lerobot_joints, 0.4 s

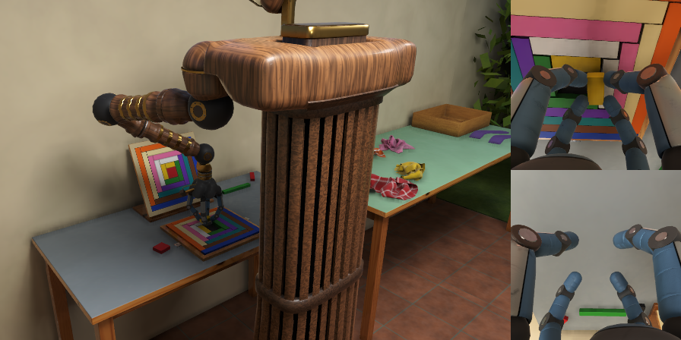R joints 84 86 -124 135 62 -70 12, 403 -380 929, 0 0 -100, 71 71 0, 70, tips 0 -45 179, 45 0 179, 0 45 179, -44 0 179. L joints 19 84 -127 114 66 -60 -29, 471 2 856, 1 0 -100, 68 73 1, 34, tips 0 27 178, 28 -1 178, 1 -27 178, -27 1 178. Torso joints 453. Base. Camera -905 949 1715, 70 -62 -36, -66 -75 1
{"right_j1.pos": 83.8, "right_j2.pos": 85.8, "right_j3.pos": -124.1, "right_j4.pos": 134.6, "right_j5.pos": 61.6, "right_j6.pos": -69.5, "right_j7.pos": 12.5, "right_grip.pos": 36, "right_thumb_x.pos": 0.0, "right_thumb_y.pos": -44.7, "right_thumb_z.pos": 179.0, "right_index_x.pos": 44.6, "right_index_y.pos": 0.0, "right_index_z.pos": 178.6, "right_middle_x.pos": -0.2, "right_middle_y.pos": 44.9, "right_middle_z.pos": 179.1, "right_ring_x.pos": -44.5, "right_ring_y.pos": -0.1, "right_ring_z.pos": 178.5, "left_j1.pos": 18.7, "left_j2.pos": 84.2, "left_j3.pos": -126.8, "left_j4.pos": 114.1, "left_j5.pos": 66.4, "left_j6.pos": -60.0, "left_j7.pos": -28.8, "left_grip.pos": 18, "left_thumb_x.pos": 0.0, "left_thumb_y.pos": 27.2, "left_thumb_z.pos": 178.1, "left_index_x.pos": 27.6, "left_index_y.pos": -0.7, "left_index_z.pos": 178.3, "left_middle_x.pos": 0.9, "left_middle_y.pos": -26.7, "left_middle_z.pos": 178.5, "left_ring_x.pos": -27.3, "left_ring_y.pos": 0.7, "left_ring_z.pos": 178.0, "t1.pos": 453.4, "forward.pos": 0.0, "left.pos": 0.0, "turn_left.pos": 0.0}

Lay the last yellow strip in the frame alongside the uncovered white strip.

{"right_j1.pos": 83.6, "right_j2.pos": 85.8, "right_j3.pos": -124.1, "right_j4.pos": 134.7, "right_j5.pos": 61.5, "right_j6.pos": -69.7, "right_j7.pos": 12.7, "right_grip.pos": 36, "right_thumb_x.pos": 0.0, "right_thumb_y.pos": -45.2, "right_thumb_z.pos": 178.9, "right_index_x.pos": 44.7, "right_index_y.pos": 0.0, "right_index_z.pos": 178.5, "right_middle_x.pos": -0.2, "right_middle_y.pos": 45.2, "right_middle_z.pos": 179.1, "right_ring_x.pos": -44.6, "right_ring_y.pos": -0.2, "right_ring_z.pos": 178.5, "left_j1.pos": 17.3, "left_j2.pos": 83.9, "left_j3.pos": -126.6, "left_j4.pos": 114.0, "left_j5.pos": 66.4, "left_j6.pos": -59.9, "left_j7.pos": -31.1, "left_grip.pos": 10, "left_thumb_x.pos": 0.0, "left_thumb_y.pos": 24.5, "left_thumb_z.pos": 177.0, "left_index_x.pos": 23.6, "left_index_y.pos": 2.9, "left_index_z.pos": 176.8, "left_middle_x.pos": -2.6, "left_middle_y.pos": -22.9, "left_middle_z.pos": 177.0, "left_ring_x.pos": -23.8, "left_ring_y.pos": -2.0, "left_ring_z.pos": 176.7, "t1.pos": 453.3, "forward.pos": 0.1, "left.pos": 0.0, "turn_left.pos": 0.0}
